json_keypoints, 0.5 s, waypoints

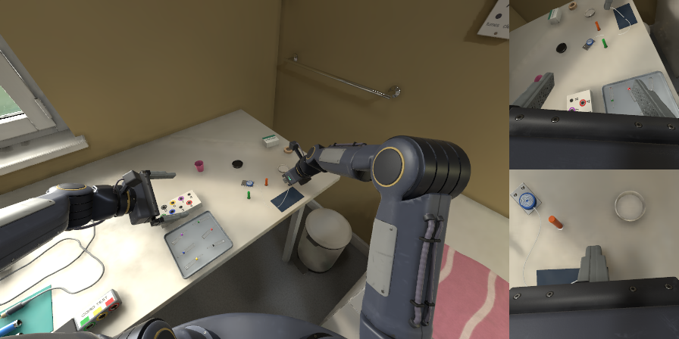R 616 -99 791, 40 34 -85, 66 -75 1, 0. L 405 234 940, 60 -57 -56, -80 -44 -40, 110. Camera 54 4 1386, 72 3 -70, 4 -100 0
{"right": {"points": [567.8, -139.7, 893.7, 608.9, -91.6, 791.2, 622.2, -106.5, 791.5]}, "left": {"points": [332.7, 302.2, 1008.0, 352.6, 205.1, 914.2, 456.6, 262.8, 966.6]}}

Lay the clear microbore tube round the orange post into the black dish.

{"right": {"points": [681.1, 4.3, 915.0, 713.8, 67.4, 817.9, 732.4, 61.3, 822.2]}, "left": {"points": [332.7, 302.6, 1007.8, 352.7, 205.6, 913.9, 456.7, 263.2, 966.5]}}
